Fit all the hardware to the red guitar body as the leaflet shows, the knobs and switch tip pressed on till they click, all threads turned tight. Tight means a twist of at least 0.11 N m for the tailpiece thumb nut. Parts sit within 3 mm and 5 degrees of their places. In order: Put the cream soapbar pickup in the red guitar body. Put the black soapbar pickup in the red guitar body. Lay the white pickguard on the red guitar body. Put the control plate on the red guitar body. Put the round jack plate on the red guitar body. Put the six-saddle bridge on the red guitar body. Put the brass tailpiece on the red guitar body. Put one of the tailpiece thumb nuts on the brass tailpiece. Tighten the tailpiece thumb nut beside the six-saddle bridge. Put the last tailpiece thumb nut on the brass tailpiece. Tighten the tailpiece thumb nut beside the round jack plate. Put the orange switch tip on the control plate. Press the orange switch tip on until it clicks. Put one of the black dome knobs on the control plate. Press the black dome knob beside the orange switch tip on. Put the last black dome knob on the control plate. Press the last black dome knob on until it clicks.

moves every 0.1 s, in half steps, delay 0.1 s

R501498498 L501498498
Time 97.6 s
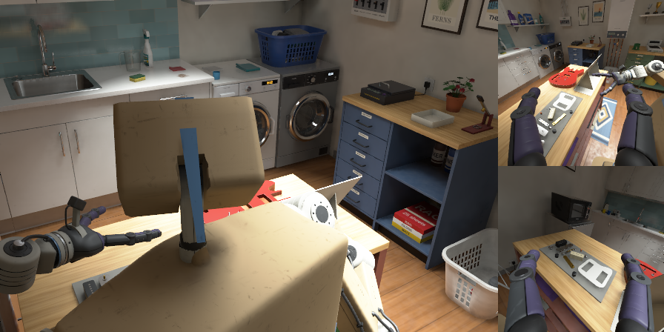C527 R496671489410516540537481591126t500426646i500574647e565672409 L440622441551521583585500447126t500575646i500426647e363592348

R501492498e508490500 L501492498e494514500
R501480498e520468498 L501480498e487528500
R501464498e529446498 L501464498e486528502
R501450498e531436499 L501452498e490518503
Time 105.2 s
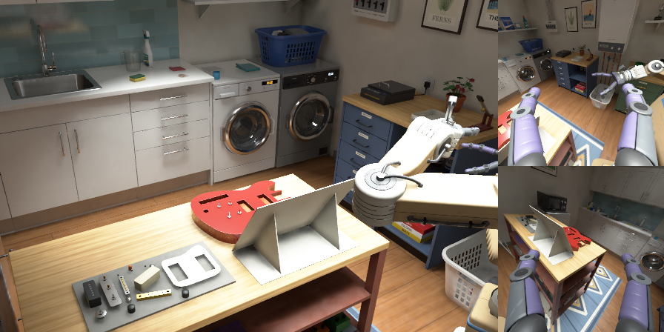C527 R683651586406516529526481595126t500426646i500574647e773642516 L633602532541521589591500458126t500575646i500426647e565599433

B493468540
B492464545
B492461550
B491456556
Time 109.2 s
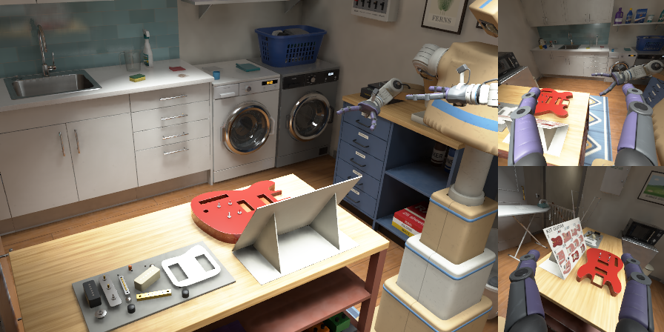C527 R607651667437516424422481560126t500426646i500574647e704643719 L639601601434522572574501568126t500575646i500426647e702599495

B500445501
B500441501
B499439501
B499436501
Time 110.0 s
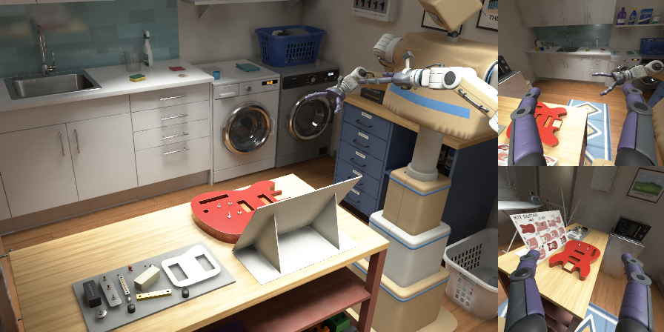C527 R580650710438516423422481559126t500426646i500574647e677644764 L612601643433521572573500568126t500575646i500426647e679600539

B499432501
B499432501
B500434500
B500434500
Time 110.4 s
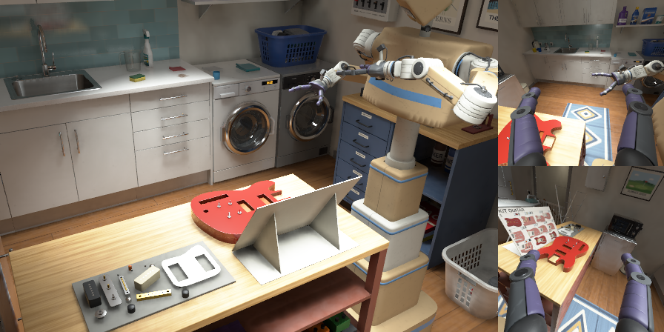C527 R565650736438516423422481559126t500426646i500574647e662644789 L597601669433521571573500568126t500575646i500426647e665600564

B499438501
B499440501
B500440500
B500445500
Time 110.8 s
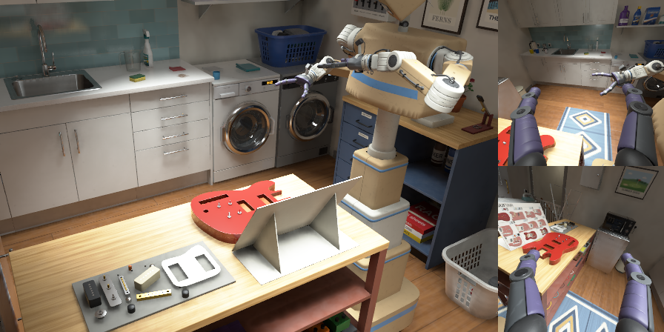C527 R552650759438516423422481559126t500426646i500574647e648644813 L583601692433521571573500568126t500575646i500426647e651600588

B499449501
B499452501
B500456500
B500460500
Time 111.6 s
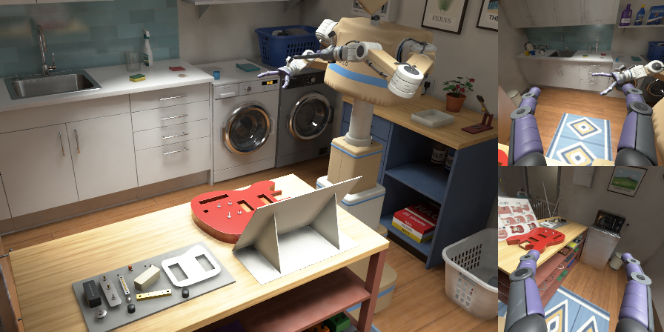C527 R533650790438516423422481559126t500426646i500574647e628644845 L565601723433521571573500568126t500575646i500426647e632601620

B500486501
B500492500
B500496501
B499495506
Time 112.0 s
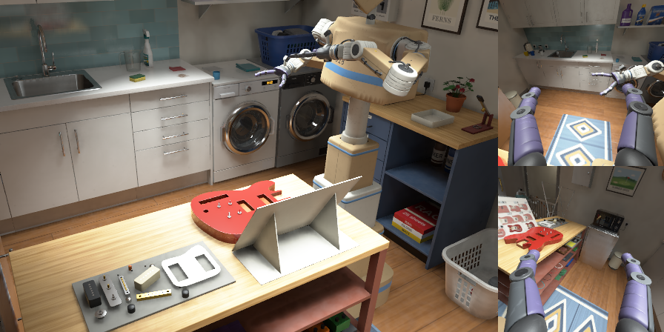C527 R530650794438516423421481559126t500426646i500574647e625644851 L562601728433521571573500569126t500575646i500426647e629601626

B499490514
B499483524
B499475533
B499468542
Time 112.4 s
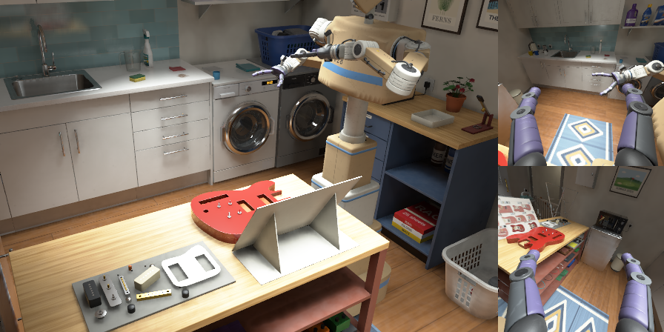C527 R526650793442516420419481555126t500426646i500574647e619644854 L562601728429521567569500572126t500575646i500426647e632600630

B499463549
B499457557
B499453563
B499448569
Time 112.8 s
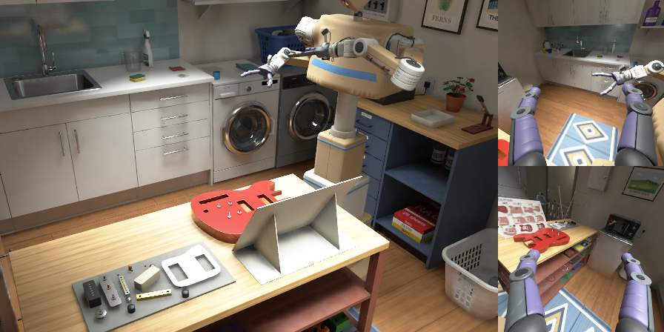C527 R512650790456516412411481541126t500426646i500574647e596644865 L557601732420521556557500582126t500575646i500426647e641600644

B499446572
B499443576
B500440579
B500438581
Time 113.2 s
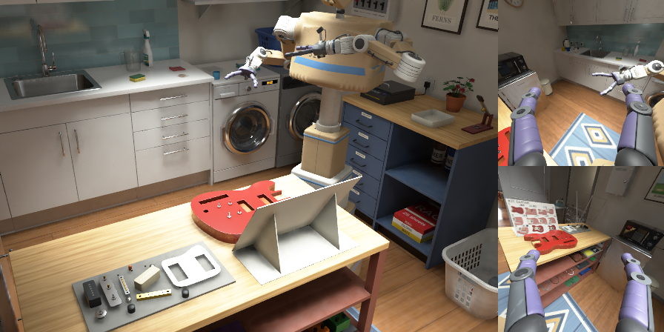C527 R493650783476516404404481521126t500426646i500574647e560644874 L551601736409521536537500593126t500575646i500426647e652601668

B499440579
B499439580
B500442577
B500445573
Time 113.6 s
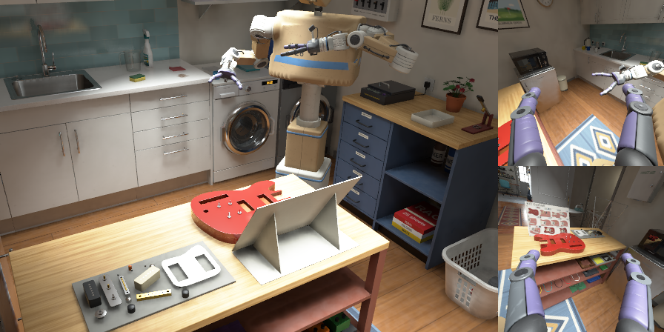C527 R475650771500516401402481497126t500426646i500574647e518644875 L541601739403521514514500599126t500575646i500426647e656601697

B499447570
B499451565
B499456559
B501461551
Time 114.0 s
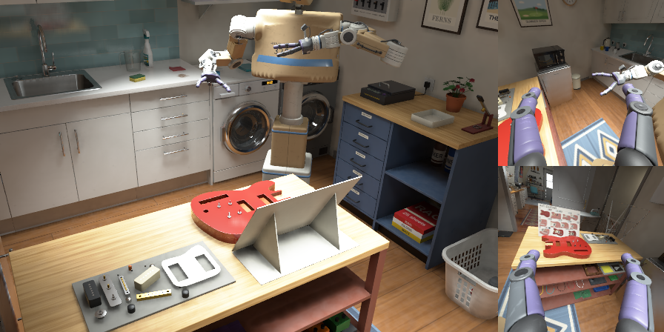C527 R462651755520517403404481477126t500426646i500574647e484644868 L534602736403522494494499600126t500575646i500426647e655600723

B499467543
B498474534
B499481526
B500488516
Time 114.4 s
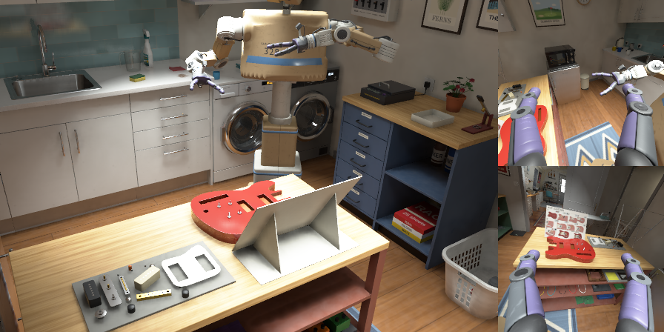C527 R456651748531516406408481466126t500426646i500574647e464642862 L529601739404521482482500598126t500575646i500426647e651599738

hold
hold
hold
hold
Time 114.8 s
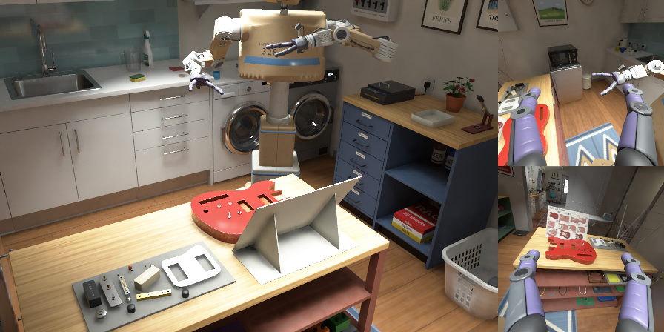C527 R456650745533516407409481464126t500426646i500574647e459642859 L530602737404521480480500598126t500575646i500426647e650600741

hold
hold
hold
hold
B500500501
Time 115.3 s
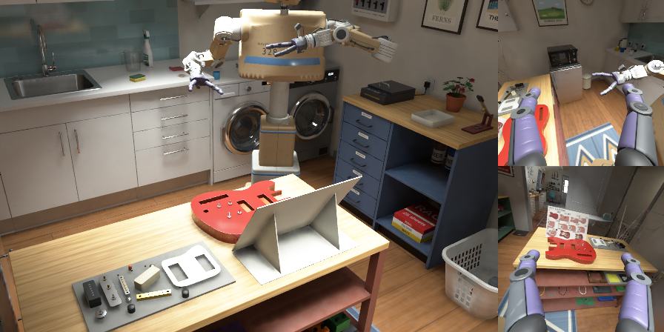C527 R456651745533516407409481464126t500426646i500574647e459642859 L529602738404521481480500598126t500575646i500426647e650599741

B499498505
B498496510
B497493515
B496491521
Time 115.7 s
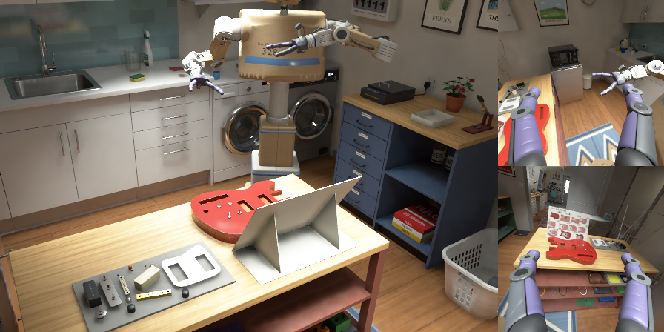C527 R456650744534516408409481463126t500426646i500574647e458642858 L530602738405521479479500598126t500575646i500426647e650599743

B495489527
B494487533
B494484539
B493482543
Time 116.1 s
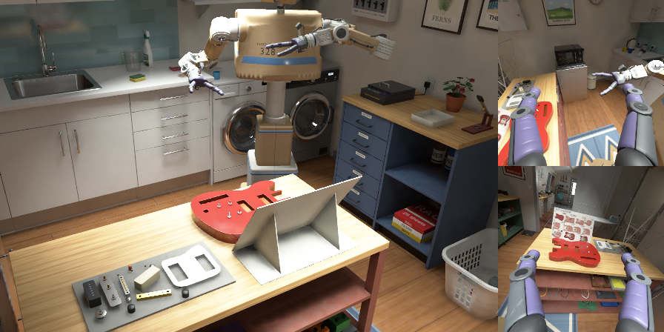C527 R457650740541516411412481456126t500426646i500574647e450642854 L531602739406521472471500596126t500575646i500426647e651599754

B492480548
B491479552
B490477557
B490474563
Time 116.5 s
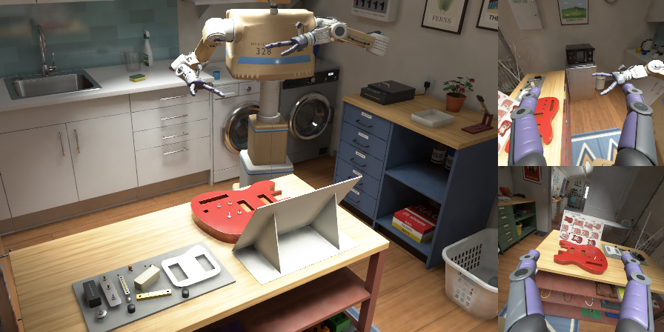C527 R459651731554516417419481444126t500426646i500574647e436642843 L533602741411521459458500591126t500575646i500426647e649599772

B489472566
B489471570
B488470574
B488470574
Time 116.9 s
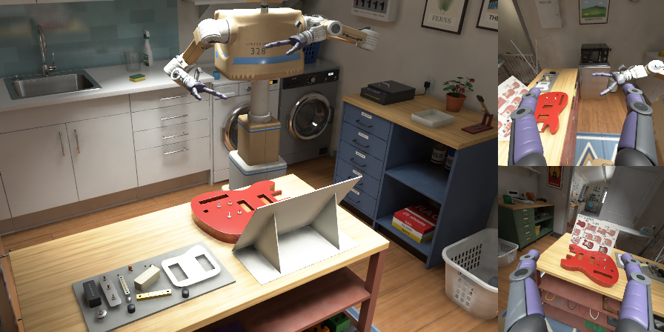C527 R465650720569516429432481429126t500426646i500574647e420642825 L535602744421521442441500581126t500575646i500426647e643600798

B487467579
B487466580
B487465583
B487465585
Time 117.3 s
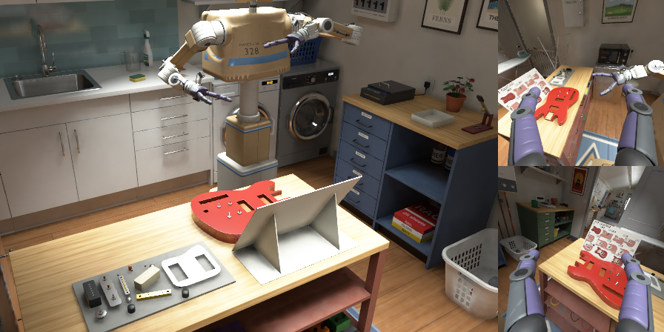C527 R474650709583516447450481415126t500426646i500574647e407642801 L537602748437521426424500565126t500575646i500426647e630600825

B487465585
B487464587
B486463588
B487464585
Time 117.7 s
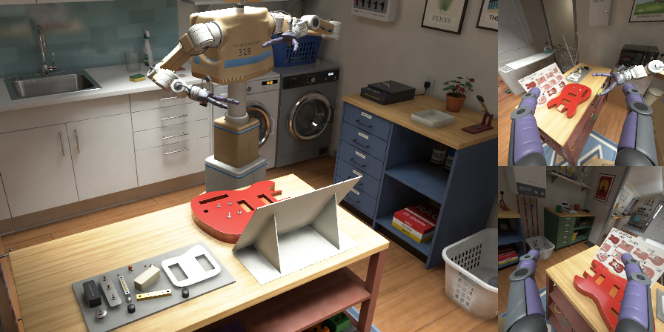C527 R487650700594516470473481405126t500426646i500574647e398642771 L538602754458521412410500543126t500575646i500426647e608600852

B487464586
B487464587
B487465584
B487466583
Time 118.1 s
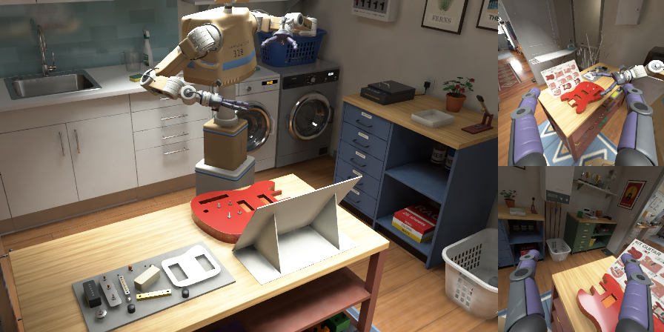C527 R502650693599516495499481402126t500426646i500574647e398642739 L537601758482521404402500519126t500575646i500426647e579600871

B487467580
B487468577
B488468576
B489469574
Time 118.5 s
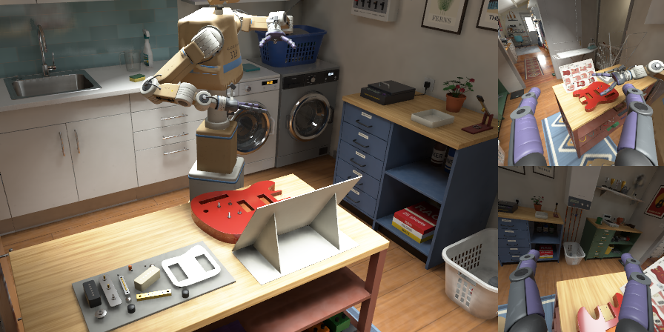C527 R517650691597516519522481404126t500426646i500574647e405642711 L535602763506521402400500494126t500575646i500426647e549600883

B489471571
B489472568
B489474562
B490475560
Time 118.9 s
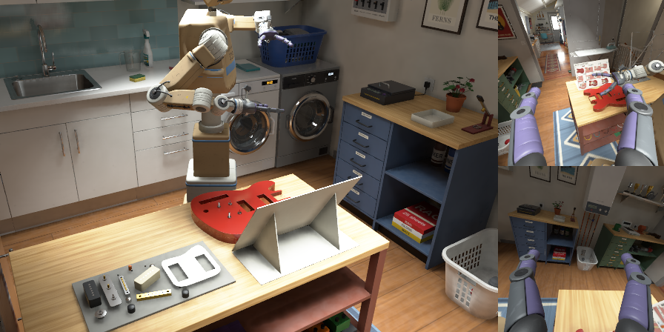C527 R530651692590516540542481411126t500426646i500574647e417642688 L533601766526521406404500473126t500575646i500426647e521600886

B491478555
B492480550
B492481544
B493483541
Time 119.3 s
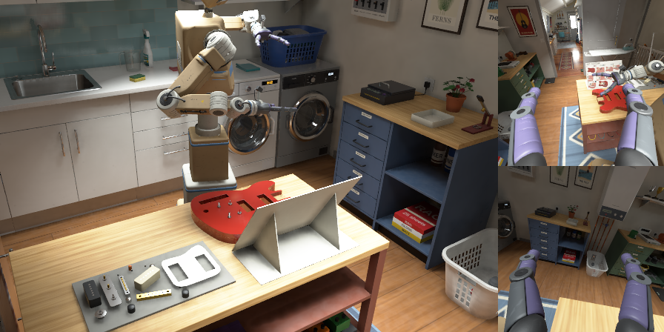C527 R540651695583516554556481420126t500426646i500574647e429642672 L530601769542521412410500457126t500575646i500426647e499600885

B494486536
B495488529
B496490524
B497492519
